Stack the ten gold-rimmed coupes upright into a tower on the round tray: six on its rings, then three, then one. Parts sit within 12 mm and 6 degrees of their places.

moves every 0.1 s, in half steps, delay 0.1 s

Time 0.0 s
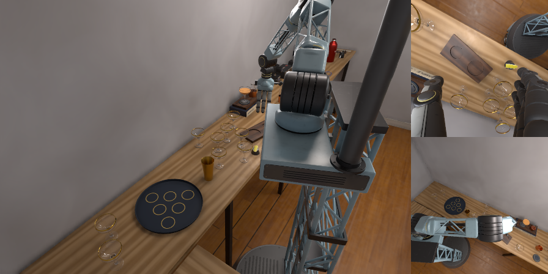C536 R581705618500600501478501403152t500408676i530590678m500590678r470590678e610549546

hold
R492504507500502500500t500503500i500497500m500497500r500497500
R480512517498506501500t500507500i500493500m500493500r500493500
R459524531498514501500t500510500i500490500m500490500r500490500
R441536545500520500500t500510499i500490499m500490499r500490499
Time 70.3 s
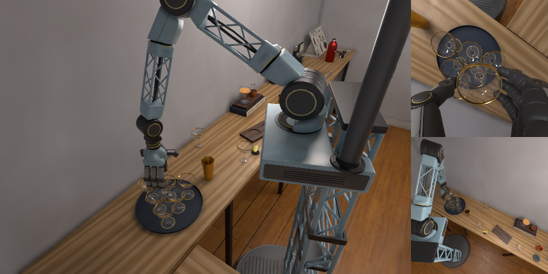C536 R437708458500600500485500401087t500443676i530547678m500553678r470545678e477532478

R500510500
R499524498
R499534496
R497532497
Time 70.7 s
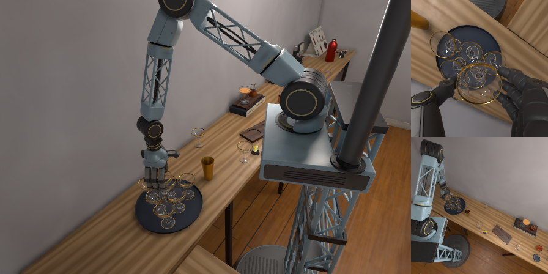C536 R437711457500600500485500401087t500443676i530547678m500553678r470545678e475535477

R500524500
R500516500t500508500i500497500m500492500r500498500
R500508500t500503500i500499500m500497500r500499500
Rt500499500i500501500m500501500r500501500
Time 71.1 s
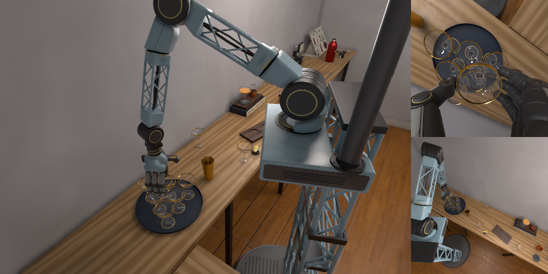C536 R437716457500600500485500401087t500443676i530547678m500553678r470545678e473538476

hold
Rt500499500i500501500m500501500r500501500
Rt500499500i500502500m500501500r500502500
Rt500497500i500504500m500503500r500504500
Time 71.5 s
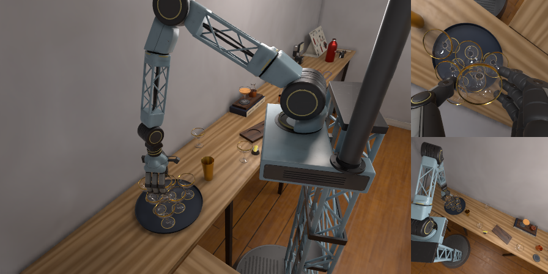C536 R437716457500600500485500401091t500441676i530548678m500555678r470546678e472538476

Rt500493500i500509500m500506500r500509500
Rt500490500i500514500m500509500r500515500
Rt500492500i500512500r500514500
Rt500496500
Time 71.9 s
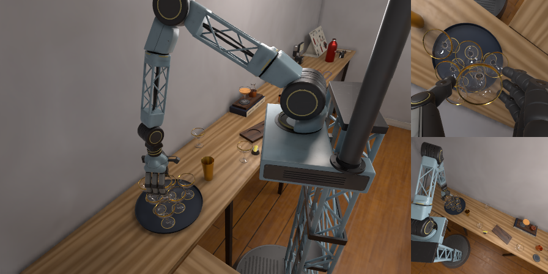C536 R437716457500600500485500401107t500433676i530561678m500563678r470560678e472538476

Rt500500499
R500498500t500502500r500502500
R501482502
R506460506500502500500
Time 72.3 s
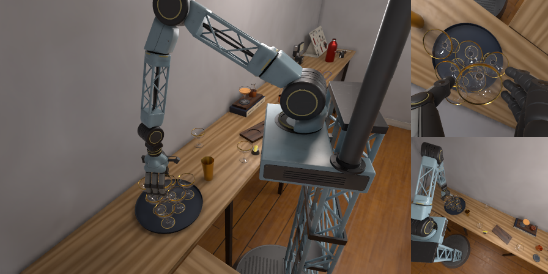C536 R437715457500600500485500401107t500434676i530564678m500564678r470564678e473538476

R520438519500506500500
R538430534500512500500
R558442553500518500500
R573464568500524500500
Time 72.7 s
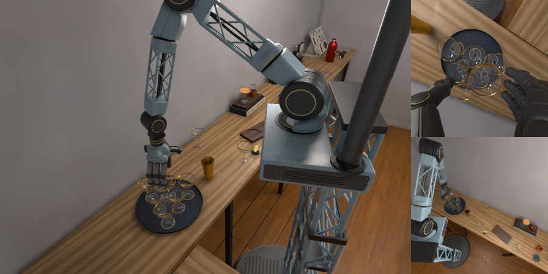C536 R444703464500600500478500402107t500434676i530564678m500564678r470564678e483526480

R582488575499526498500
R582504577500528500500
R584516577500528500500
R582522577500526500500
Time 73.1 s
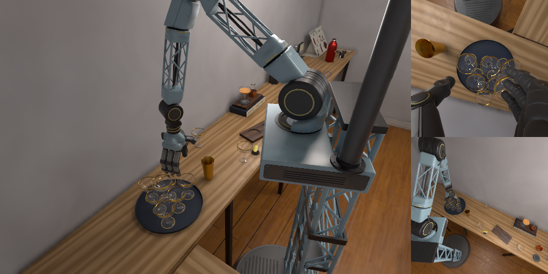C536 R460702479499600500460499409107t500434676i530564678m500564678r470564678e490521485

R582526577501526498500
R582528577501526498500
R582528575502526499500
R584528575500526500500
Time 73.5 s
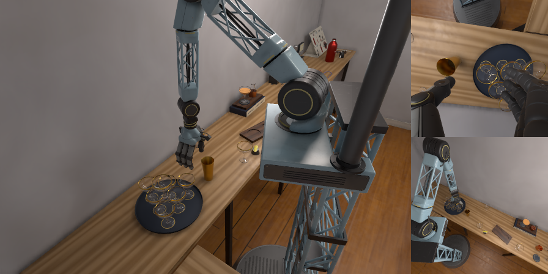C536 R477708495500600500443500418107t500434676i530564678m500564678r470564678e491524491

R582528575500528500500
R582528577502528499500
R582528577502526499500
R581528573502526499500
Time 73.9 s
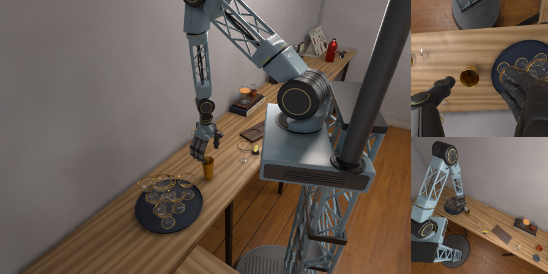C536 R494714511499600500429500430107t500434676i530564678m500564678r470564678e494529503

R582528575499526498500
R582528577499526498500
R582528577500526500500
R581530573502526499500
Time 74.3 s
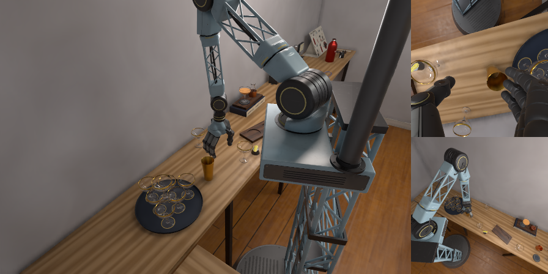C536 R511720526500600499417500445107t500434676i530564678m500564678r470564678e505535519

R581528573502526499500
R582528575502526499500
R582530577500526500500
R581532573500526500500
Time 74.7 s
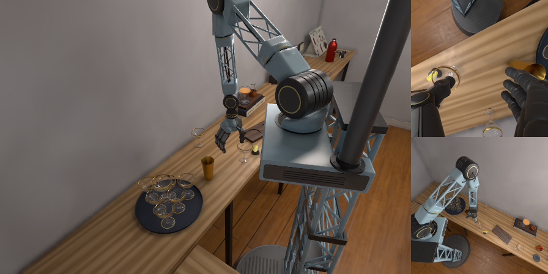C536 R527726542500600500408500461107t500434676i530564678m500564678r470564678e521541535

R579530572500526500500
R573528568501524502500
R559526555502520499500
R541520538502514499500
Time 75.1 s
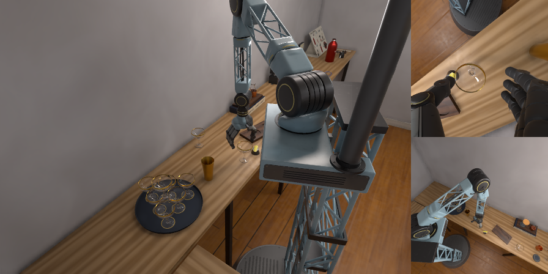C536 R542732555500600500403500477107t500434676i530564678m500564678r470564678e541547547

R518512518
hold
hold
hold
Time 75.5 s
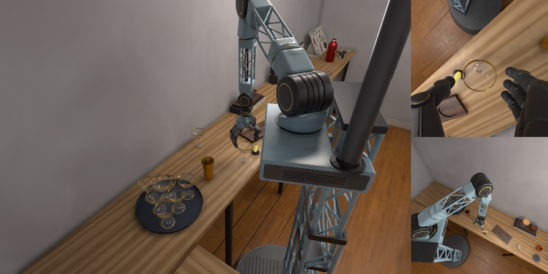C536 R545734558500600500402500480107t500434676i530564678m500564678r470564678e544549549

R500500500500500500500
hold
R500506500
R498516501
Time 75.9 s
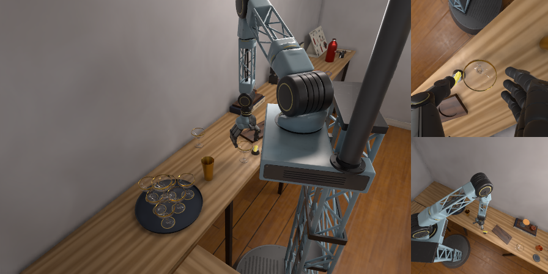C536 R545734558500600500402500480107t500434676i530564678m500564678r470564678e544549549

R497532503
R499544504
R499546504t500504500i500497500m500497500r500496500
R500542500t500507500i500494500m500494500r500493500
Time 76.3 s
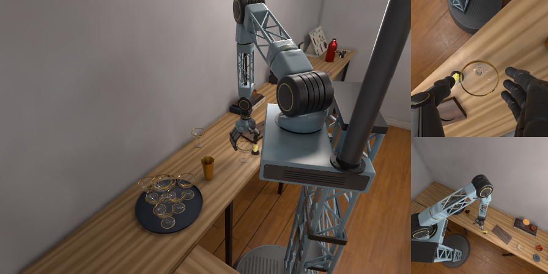C536 R545742559500600500402500480106t500434676i530563678m500564678r470563678e541557551

R498530499t500510500i500490500m500491500r500490500
R500514500t500510500i500489500m500489500r500489500
Rt500503500i500495500m500490500r500495500
Rt500493500i500496500m500501500r500495500
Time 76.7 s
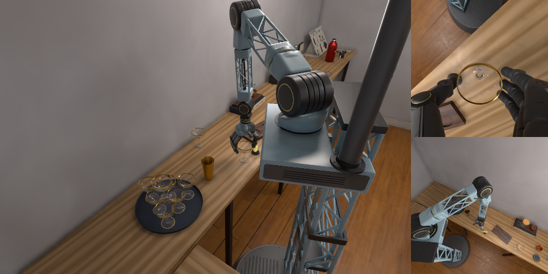C536 R544746559500600500402500480090t500442676i530553678m500555678r470552678e538561552

Rt500497500i500499500m500499500r500499500
Rt500503500i500498500m500498500r500498500
Rt500509500i500496500m500495500r500497500
Rt500509500m500495500r500496500
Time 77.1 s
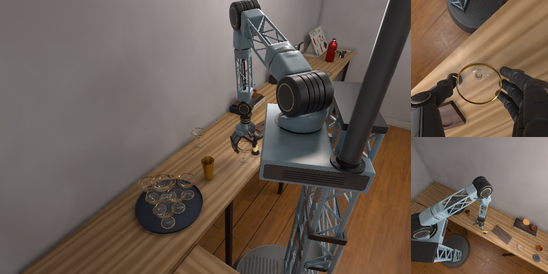C536 R544746559500600500402500480090t500441676i530551678m500555678r470550678e538561552

Rt500510500i500494500m500492500r500494500
R499488498i500495499m500490499r500494499
R499470498t500509499i500495499m500489499
R498440499t500510499m500488499
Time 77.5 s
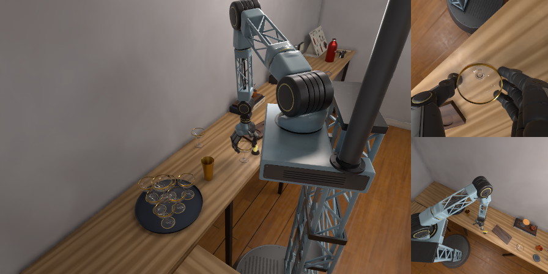C536 R544744558500600500402500480088t500443676i530547678m500554678r470545677e539559551

R495410497r500498500
R491392490500502500500
R483386484
R470390476498504501500
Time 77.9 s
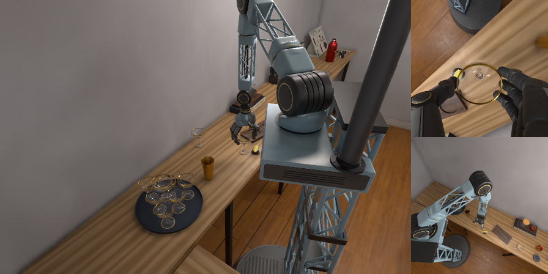C536 R542724557500600501402500481088t500443676i530547678m500554678r470545677e547539544

R457398467498504501500
R442418453498506501500
R425442439498508501500
R414468432500508500500e432470454
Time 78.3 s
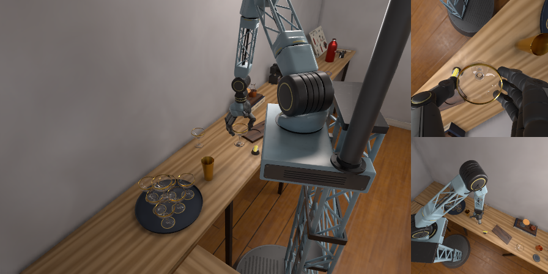C536 R531706548500600500401500485088t500443676i530547678m500554678r470544677e547523533

R414488432500508500500e411486456
R416500432500508500500
R416502430498510501500
R411500429498510501500
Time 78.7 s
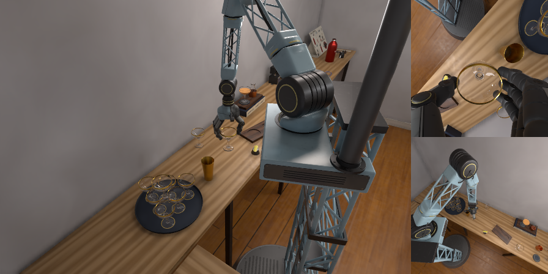C536 R514705534500600500400500491088t500443676i530547678m500554678r470544677e527521523

R411500429500508500500
R411500429500508500500
R408500426500508500500
R408500426500510500500
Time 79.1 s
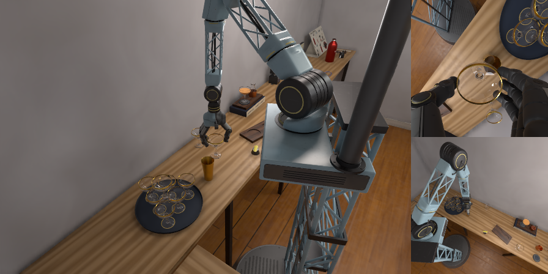C536 R495705519500600500400500498088t500443676i530547678m500554678r470544677e510522511

R409502428500510500500
R409502428498508501500
R408502426498508501500
R411500427500510500500
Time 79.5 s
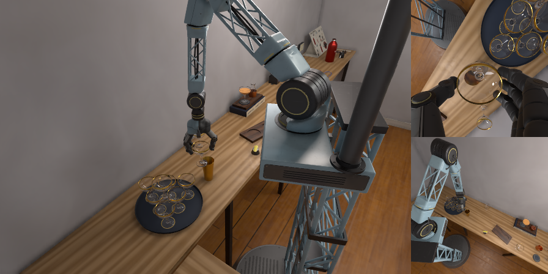C536 R477706504500600500400500504088t500443676i530547678m500554678r470544677e497523498

R410502425501510502500
R408502426501508502500
R411504429501508502500
R419506435500508500500
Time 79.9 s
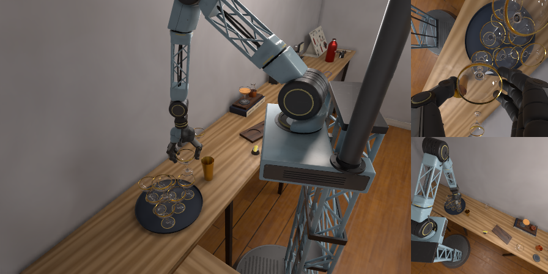C536 R458707489500600500401500511088t500443676i530547678m500554678r470544677e486525485

R436508448500506500500
R458508465498504501500
R481504485499502502500
hold
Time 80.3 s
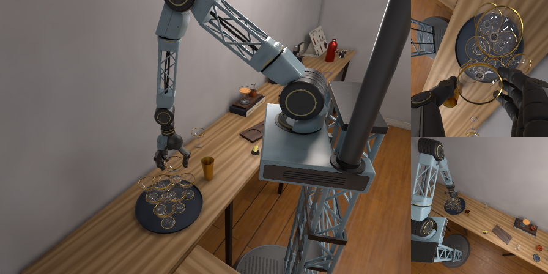C536 R448708481500600500401500515088t500443676i530547678m500554678r470545677e481528479

hold
hold
R500510500
R498522499
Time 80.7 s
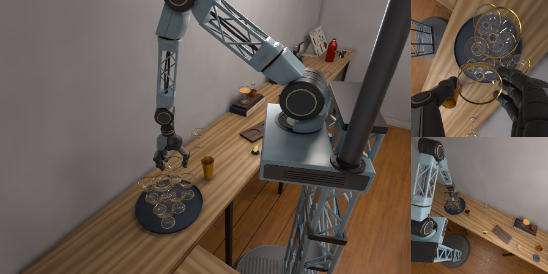C536 R448709481499600500401500514088t500443676i530547678m500554678r470545677e481528479

R498532499
R499532498
R500524500
R500516500t500507500i500497500m500492500
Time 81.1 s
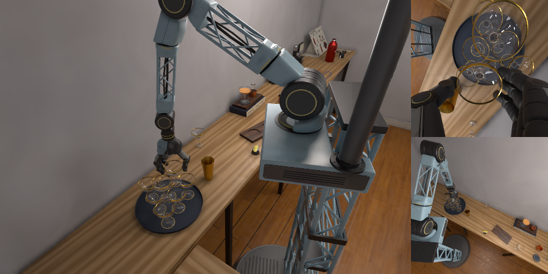C536 R448715481500600500401500514088t500443676i530547678m500554678r470545677e477534479

R500508500502500499500t500502500i500499500m500497500r500499500
Rt500499500i500501500m500501500r500501500
hold
Rt500499500i500501500m500501500r500502500
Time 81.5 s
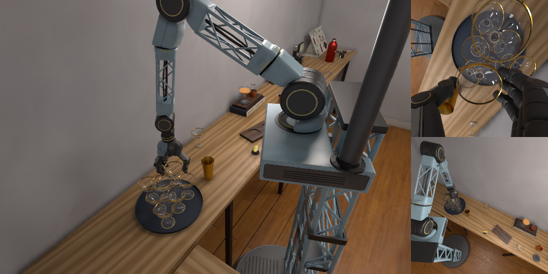C536 R448716481500600500401500514090t500441676i530547678m500555678r470545678e476535478

Rt500499500i500502500m500501500r500502500
Rt500497500i500504500m500503500r500504500
Rt500493500i500509500m500506500r500509500
Rt500491500i500514500m500509500r500515500
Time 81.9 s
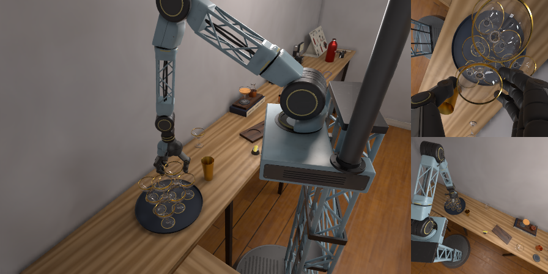C536 R448716481500600500401500514096t500439676i530552678m500559678r470549678e475535478

Ri500513500r500515500
Rt500496500i500508500m500504500
R500500500t500499500m500501500
R500496500t500501500m500499500
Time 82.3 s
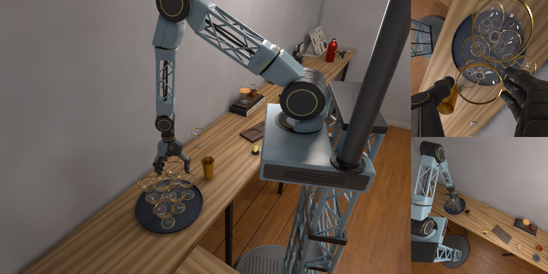C536 R448716481500600500401500514109t500432676i530564678m500565678r470564678e475535478

R501480504
R503460510500498500500
R505442530498494501500
R510436553498490501500
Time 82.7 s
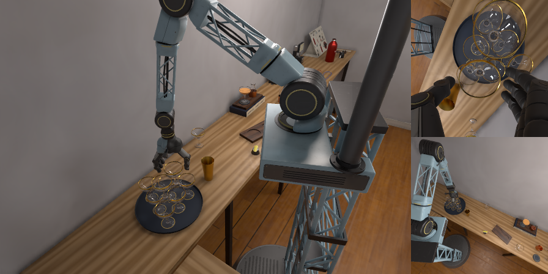C536 R448709483500600500401500512107t500434676i530564678m500564678r470564678e481529480

R517450583500484500500
R520472600499480498500
R520494607499478498500e558508599
R519506611500476500500e554520601
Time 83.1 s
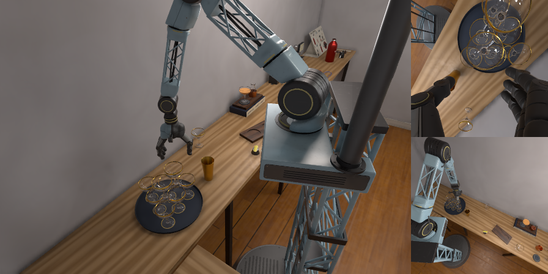C536 R452702502500600500400500499107t500434676i530564678m500564678r470564678e493525496

R522516613498476501500e547528592
R521522609498478501500e543534585
R520528607500478500500e542540583
R522532604500478500500
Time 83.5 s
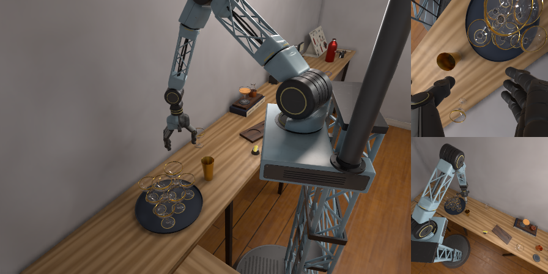C536 R456707524501600499402500482107t500434676i530564678m500564678r470564678e503532515

R520534607501478502500
R520536605501480502500
R519538603501480502500
R521538602500478500500
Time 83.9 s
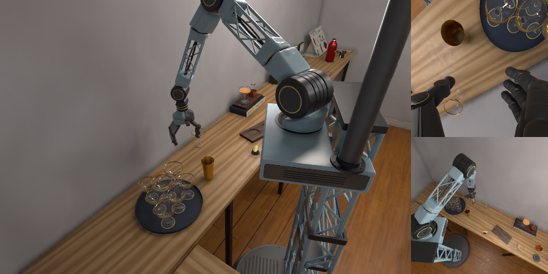C536 R460714546500600499405500468107t500434676i530564678m500564678r470564678e512542530

R522538604502478501500
R520538605502478501500
R519538603501478502500
R519538603500478500500
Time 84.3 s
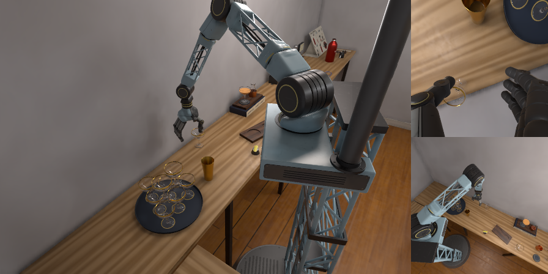C536 R464722567500600499412500453107t500434676i530564678m500564678r470564678e522555543

R522538604501480502500e551570551
R519536603502480501500e550570545
R520536600502480501500
R516534593501480502500
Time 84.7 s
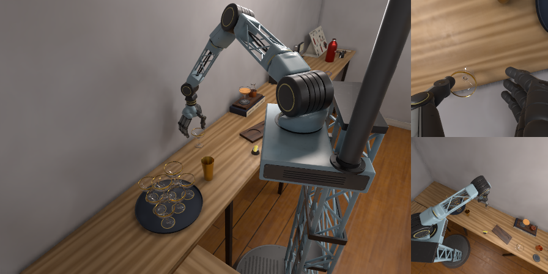C536 R469729588500600500420500440107t500434676i530564678m500564678r470564678e532570553

R514528573501484502500
R509518550502490499500
R503508524
R499502504502498499500
